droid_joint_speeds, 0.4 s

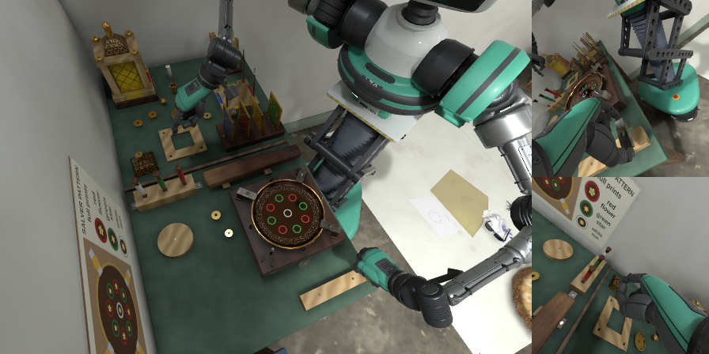R joints 124 70 -123 120 58 -69 79, 499 -295 191, -1 -1 -100, 93 -37 0, 0, tips 33 78 95, 28 110 121, 5 40 64, -10 37 58, -22 37 54. L joints 52 67 -55 89 111 -86 -95, 419 311 76, 0 0 -100, 34 94 0, 35, tips 15 -12 125, 15 -79 126, 6 -45 63, -10 -41 56, -22 -41 51. Torso joints 263. Base. Camera 755 188 805, -40 -31 -86, -71 70 8

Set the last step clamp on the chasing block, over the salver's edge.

[0.00, 0.00, 0.00, 0.00, 0.00, 0.00, 0.00, 1.00, 0.000, 0.000, 0.000, 0.000, 0.000, 0.000, 0.000, 0.000, 0.000, 0.000, 0.000, 0.000, 0.000, 0.000, 0.000, 0.13, 0.14, 0.18, 0.42, -0.03, 0.42, 1.22, 0.79, 0.000, -0.003, -0.002, 0.000, 0.000, 0.000, 0.000, 0.000, 0.000, -0.002, -0.005, -0.002, 0.000, 0.000, 0.000, 0.000, 0.000, 0.000, 0.000]
